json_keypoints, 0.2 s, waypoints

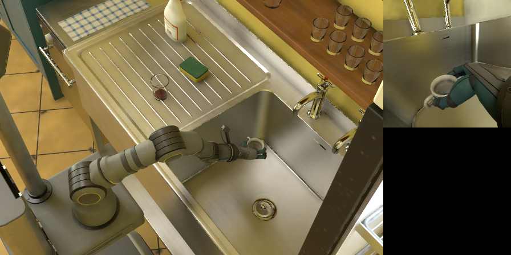R 656 -79 784, 75 34 -58, 41 -91 0, 49, tips 13 7 105, 17 69 106, 3 70 105. Camera -120 -744 2275, 35 47 -81, 81 -59 1
{"arm": {"points": [566.7, -119.4, 852.9, 641.8, -47.3, 783.9, 670.4, -110.5, 783.9], "thumb": [12.5, 7.5, 104.5], "index": [17.2, 69.2, 105.6], "middle": [3.1, 69.6, 105.2]}}

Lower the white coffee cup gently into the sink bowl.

{"arm": {"points": [567.3, -121.9, 781.5, 646.0, -57.4, 712.5, 668.1, -107.3, 712.4], "thumb": [13.5, 21.7, 103.5], "index": [16.9, 59.6, 105.0], "middle": [3.3, 63.2, 104.1]}}
